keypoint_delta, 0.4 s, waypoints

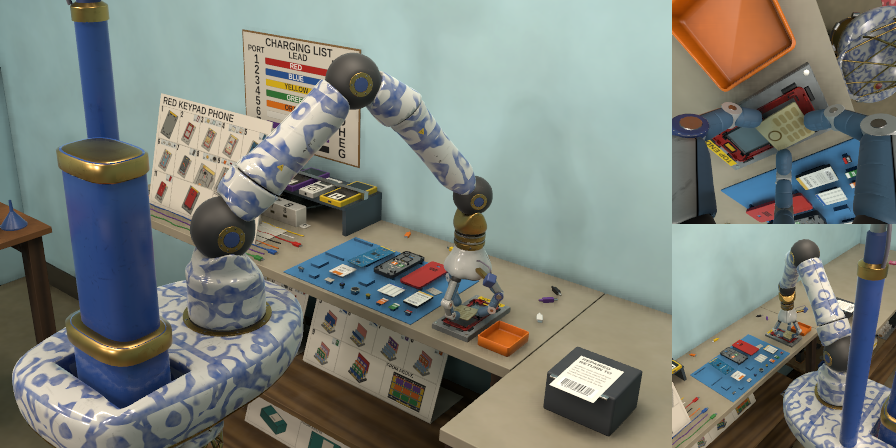R 257 812 1448, 0 100 0, -98 0 20, 48, tips 0 -33 136, 26 15 134, -28 16 134. Base. Camera 838, 0 39 92, 100 0 0

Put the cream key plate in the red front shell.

R509507497476503503486493505t500500499i500501500m502498499 B501500500
